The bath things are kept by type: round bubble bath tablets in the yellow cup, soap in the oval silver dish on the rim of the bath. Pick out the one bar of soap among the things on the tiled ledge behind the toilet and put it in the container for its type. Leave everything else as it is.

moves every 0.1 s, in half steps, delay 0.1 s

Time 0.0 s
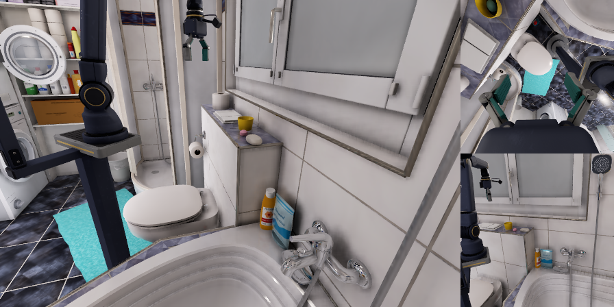C523 R468500475500600500452500412096e410446428

hold
R507508495501498498500
R518522489500494496500
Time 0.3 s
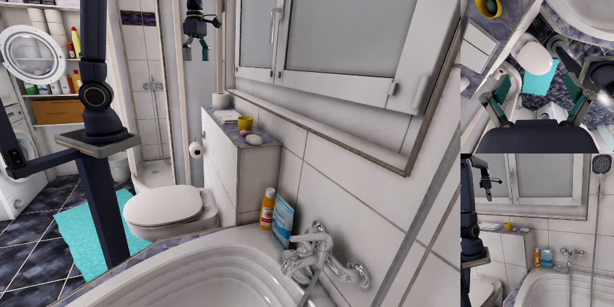C523 R468501475500600500452500412096e410446428

R533540482499488493500
R549558474500480488500
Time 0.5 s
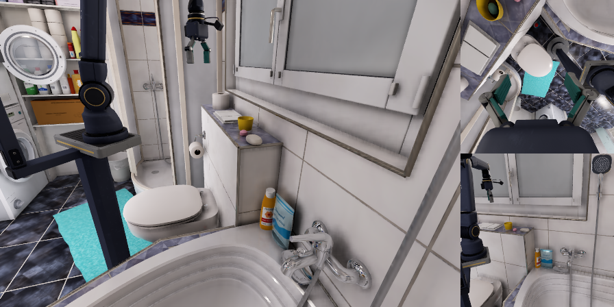C523 R471504473502600500455501411096e410446428

R560570467500478484500
R564576463499476481500
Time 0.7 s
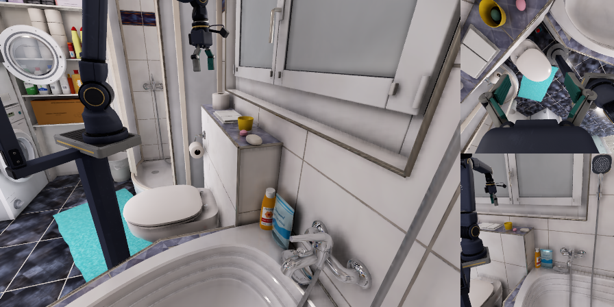C523 R477511470507600500463503407096e411446428

R566576464498476478500
R566576464498476476500
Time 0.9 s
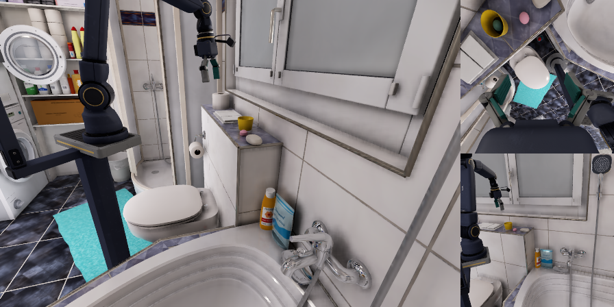C523 R484520466514599501471505404096e413446428

R565574465496476470500
R562572466497478469500
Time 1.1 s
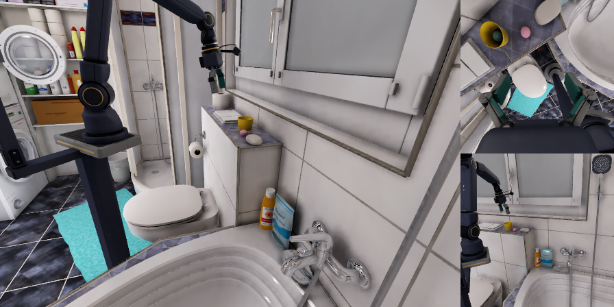C523 R491528462523597501481506402096e416447428

R560568467497478469500
R559566469497480469500
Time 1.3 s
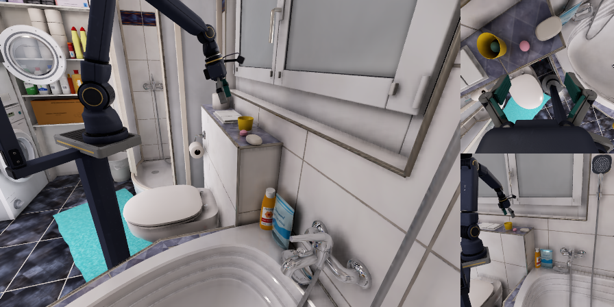C523 R498536458534594503490506401096e419447428

R558562470495480468500
R554558473495482468500
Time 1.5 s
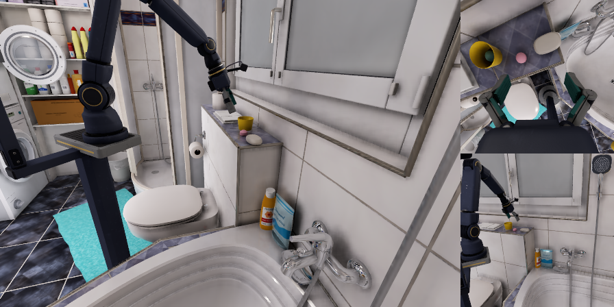C523 R505543455544590504498506400096e422449428

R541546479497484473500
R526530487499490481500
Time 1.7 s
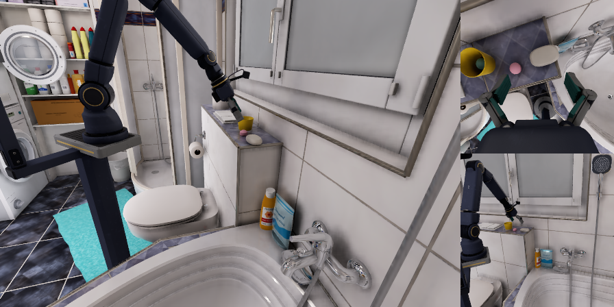C523 R510549452553584506505503400096e427450430

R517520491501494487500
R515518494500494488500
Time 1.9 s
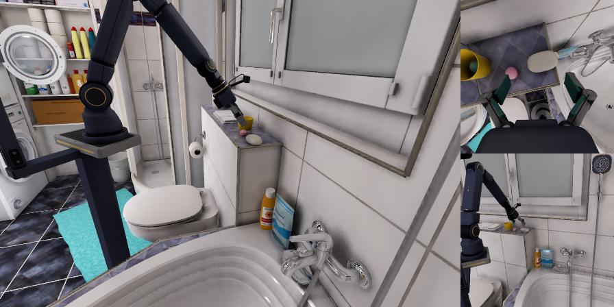C523 R512552451558581507509503400096e429452434

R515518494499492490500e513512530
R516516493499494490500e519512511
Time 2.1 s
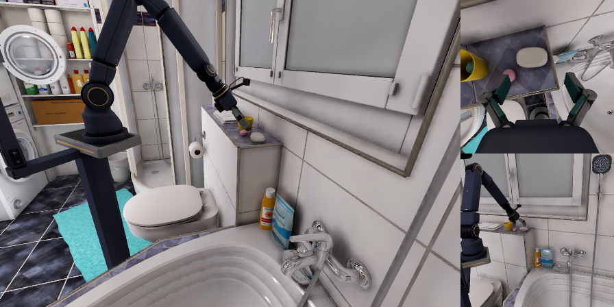C523 R514554450561579509512502401096e430453439

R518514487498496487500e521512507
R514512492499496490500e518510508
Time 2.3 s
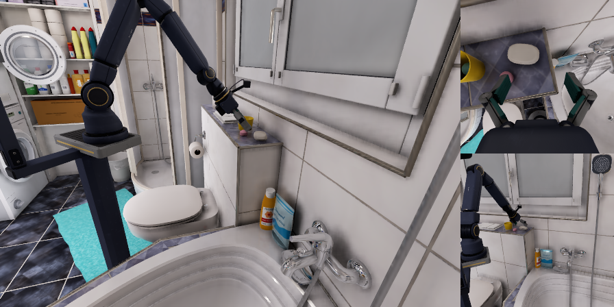C523 R516556449564576510514502401096e432454440

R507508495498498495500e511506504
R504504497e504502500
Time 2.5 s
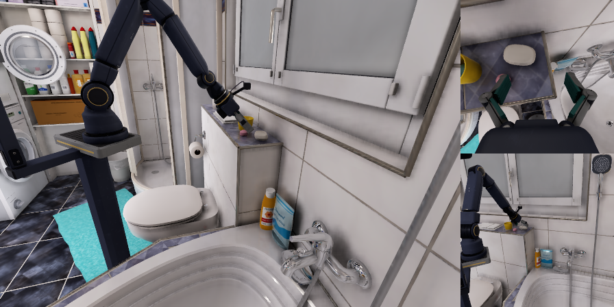C523 R517557448566574510515501401096e434456441

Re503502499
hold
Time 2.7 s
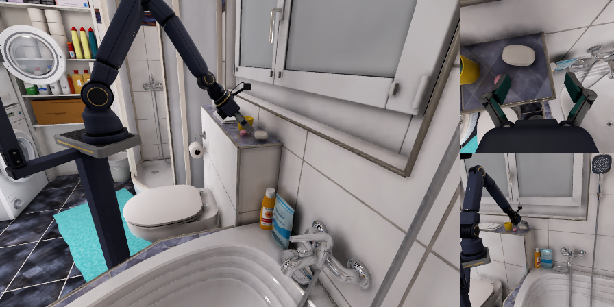C523 R518558448567574510515500401096e435456441

hold
R506500510500506500500
R512500520501510498500e501508523
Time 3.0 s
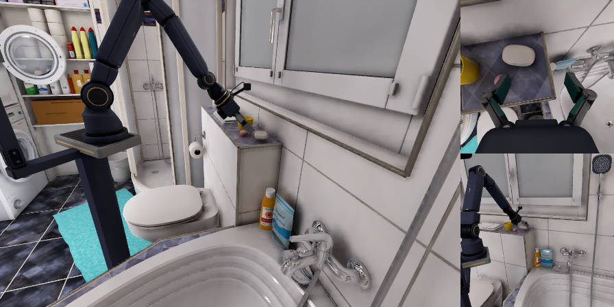C523 R518558448567574510515500401096e435456441

R514500524501512498500e505508516
R513500521498512499500e506508510
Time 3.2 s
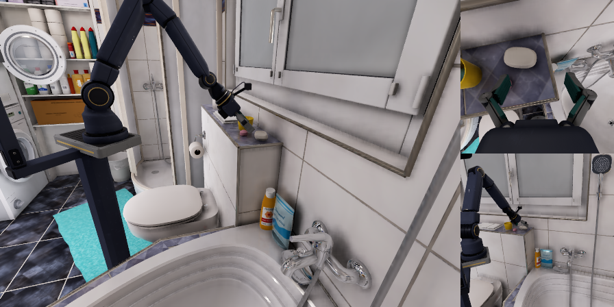C523 R519558450567573508511500401096e435457444

R514500524500512500500e508508511
R512502523500512500500e509508509
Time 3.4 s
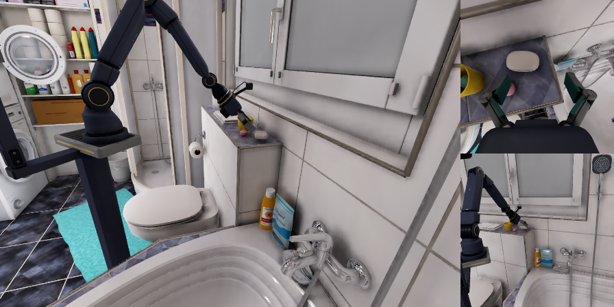C523 R520558452568573504506500400096e435458445

R514500524500512500500e510508508
R515502527500514500500e513510510
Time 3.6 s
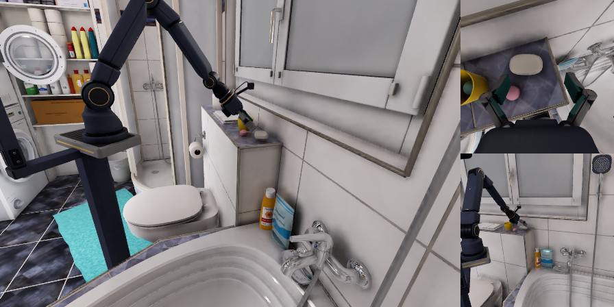C523 R522558455568573501502500400096e436459446

R518502529500518500500e516514513
R521514523500516500500e525522512
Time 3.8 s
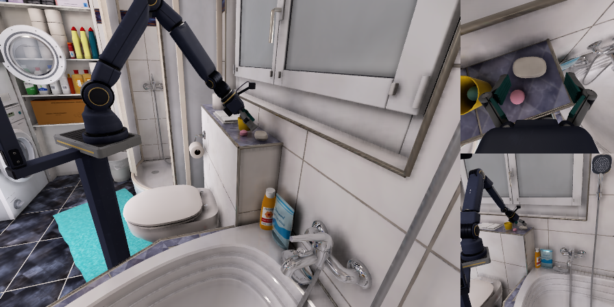C523 R524558459568573497495500400096e438461448

R528530516500510500500e537528507
R528536507e541530500
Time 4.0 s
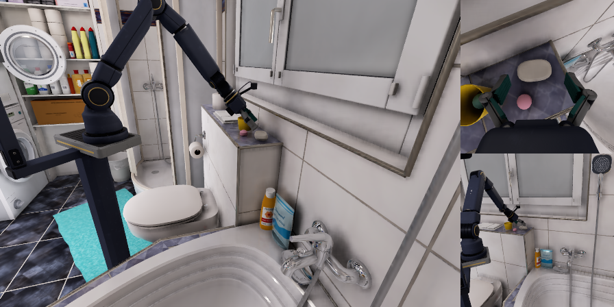C523 R527560461568573493489500401096e443464449

R525534500500502500500e539526492
R519528499e531522490
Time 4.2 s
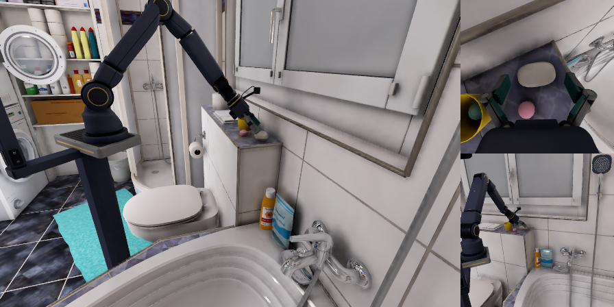C523 R529563462568573492488500401096e445466449

R514524499e525518491
R512514500e517512491
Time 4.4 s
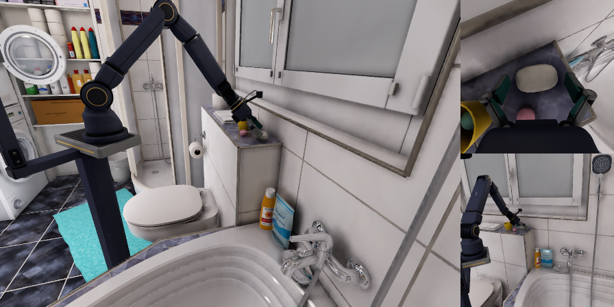C523 R531567462567573491488500401096e449468448

R505508498e510506490
Re505502491
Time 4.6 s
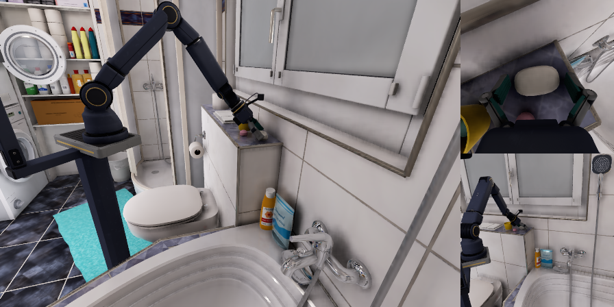C523 R533569462567573492488500401096e451470447

R500500500
hold
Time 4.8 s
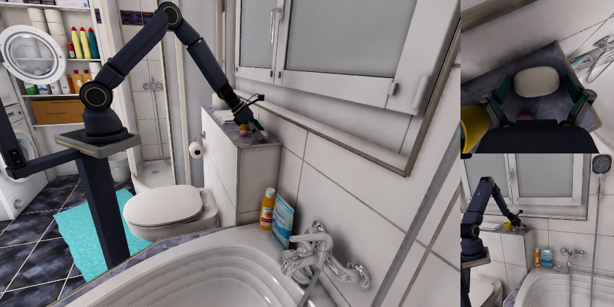C523 R533569461568573492488500401096e451470446

hold
R500500500500500500460
R500500500500500500460
R500500500500500500460
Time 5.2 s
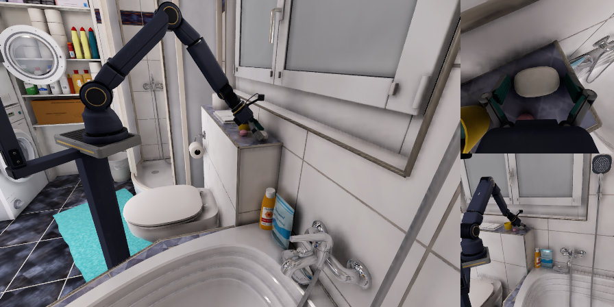C523 R533569461568573492488500401096e451470446

hold
R500500500500500500460
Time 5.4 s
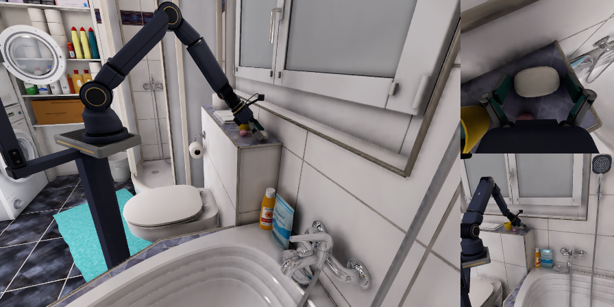C523 R533569461568573492488500401094e451470446

R500500500500500500460
R500500500500500500490
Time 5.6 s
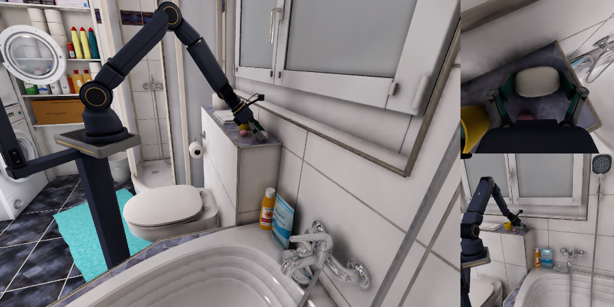C523 R533569461568573492488500401083e451470446

R500500500500500500490
R500500500500500500490
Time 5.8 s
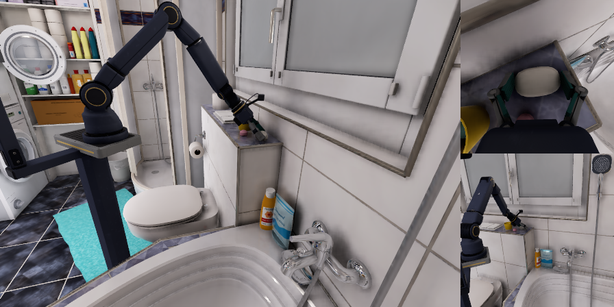C523 R533569461568573492488500401082e451470446

hold
hold
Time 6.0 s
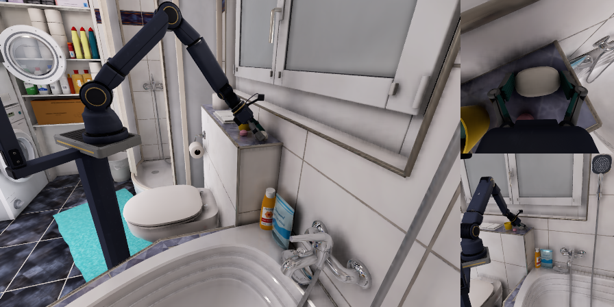C523 R533569461568573492488500401082e451470446

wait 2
R500488500
R500474500
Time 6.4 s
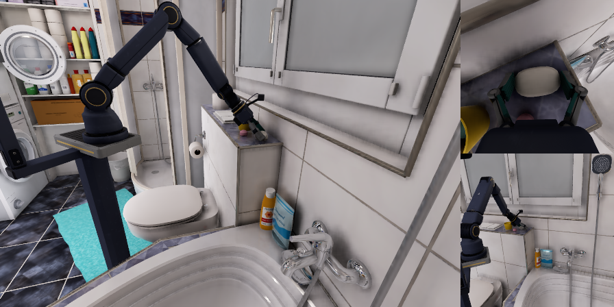C523 R533569461568573492488500401082e451470446

R500458500
R500450500
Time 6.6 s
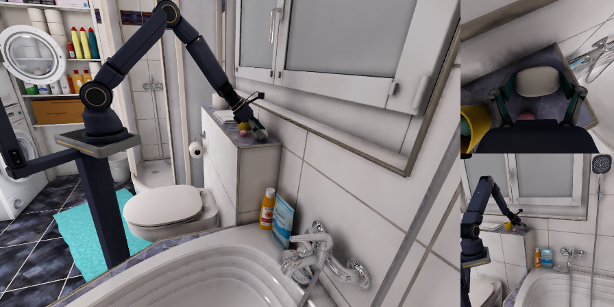C523 R533566461568573492488500401082e450468445

R500456500
R500472500
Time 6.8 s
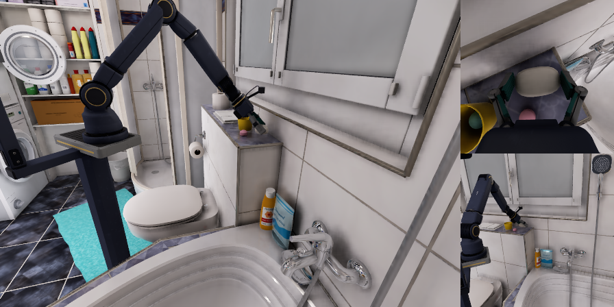C523 R533559462568573492488500401082e447464443

R502486501
R502492501
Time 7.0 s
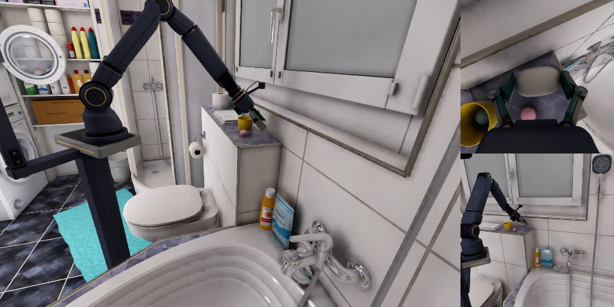C523 R533557461567573492488500401082e446464442

hold
hold
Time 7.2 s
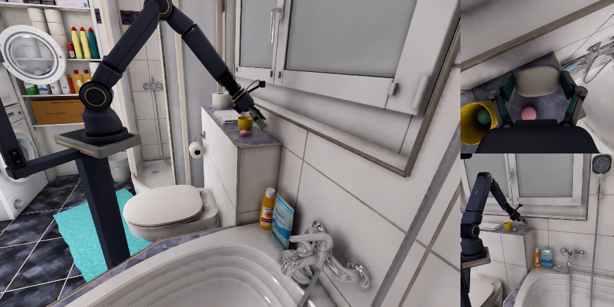C523 R533557462567573492488500401082e446464442

hold
R499500481499502497500
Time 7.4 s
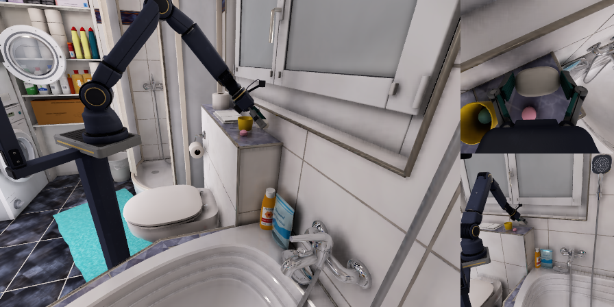C523 R533556462568573492488500401082e446464442

R500500459498504495500
R503502433499508493500
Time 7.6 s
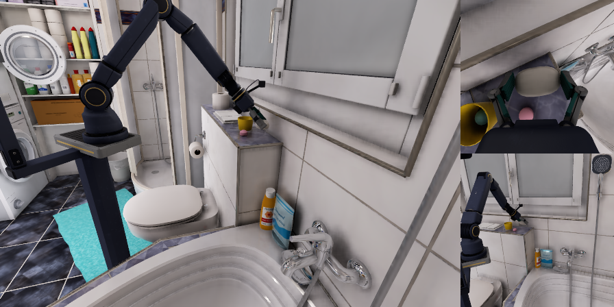C523 R533556457569572490486500401082e445463442

R504504411498512492500
R502510398496512491500
